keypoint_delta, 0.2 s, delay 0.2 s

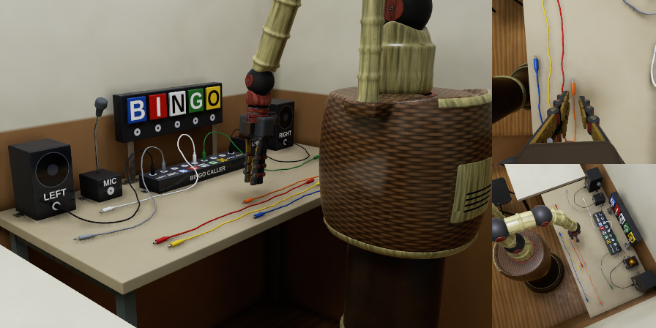R 19 453 1488, -7 99 -8, -75 0 66, 20. Base. Camera 1308, 0 27 96, 100 0 0

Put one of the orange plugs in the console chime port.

R496510494505501506506501506 B500500500
